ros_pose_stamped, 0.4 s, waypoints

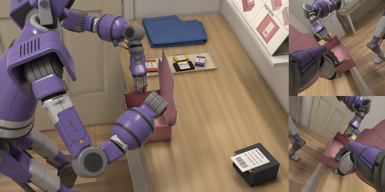R 396 -127 843, 0 1 -100, 6 100 1, 25, tips 15 26 124, 21 66 125, 4 67 125, -12 67 122. L 405 135 841, 2 -2 -100, 0 100 -2, 26, tips 15 -26 124, 21 -68 125, 4 -68 125, -13 -68 121. Base. Camera 143 -1427 2023, 15 78 -61, 98 -18 0
right_pose: {position: {x: 0.3962, y: -0.1275, z: 0.8428}, orientation: {x: -0.028, y: -1.000, z: -0.003, w: 0.000}}
right_gripper: {position: 0.0255}
right_thumb: {thumb_x: 0.0148, thumb_y: 0.0262, thumb_z: 0.1242}
right_index: {index_x: 0.0208, index_y: 0.0664, index_z: 0.1250}
right_middle: {middle_x: 0.0036, middle_y: 0.0670, middle_z: 0.1249}
right_ring: {ring_x: -0.0121, ring_y: 0.0673, ring_z: 0.1218}
left_pose: {position: {x: 0.4053, y: 0.1346, z: 0.8415}, orientation: {x: -0.001, y: 1.000, z: -0.010, w: 0.008}}
left_gripper: {position: 0.0261}
left_thumb: {thumb_x: 0.0153, thumb_y: -0.0264, thumb_z: 0.1240}
left_index: {index_x: 0.0211, index_y: -0.0675, index_z: 0.1251}
left_middle: {middle_x: 0.0041, middle_y: -0.0675, middle_z: 0.1250}
left_ring: {ring_x: -0.0128, ring_y: -0.0675, ring_z: 0.1213}
base: {forward: 0.0000, left: 0.0000, turn_left: 0.000}

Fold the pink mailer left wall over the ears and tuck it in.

right_pose: {position: {x: 0.3966, y: -0.1284, z: 0.8269}, orientation: {x: -0.028, y: -1.000, z: -0.001, w: 0.002}}
right_gripper: {position: 0.0261}
right_thumb: {thumb_x: 0.0149, thumb_y: 0.0261, thumb_z: 0.1242}
right_index: {index_x: 0.0207, index_y: 0.0675, index_z: 0.1254}
right_middle: {middle_x: 0.0036, middle_y: 0.0668, middle_z: 0.1249}
right_ring: {ring_x: -0.0121, ring_y: 0.0674, ring_z: 0.1218}
left_pose: {position: {x: 0.4043, y: 0.1364, z: 0.8256}, orientation: {x: -0.001, y: 1.000, z: 0.000, w: 0.001}}
left_gripper: {position: 0.0355}
left_thumb: {thumb_x: 0.0154, thumb_y: -0.0265, thumb_z: 0.1240}
left_index: {index_x: 0.0211, index_y: -0.0673, index_z: 0.1258}
left_middle: {middle_x: 0.0029, middle_y: -0.0861, middle_z: 0.1309}
left_ring: {ring_x: -0.0128, ring_y: -0.0676, ring_z: 0.1212}
base: {forward: 0.0000, left: -0.0001, turn_left: 0.000}
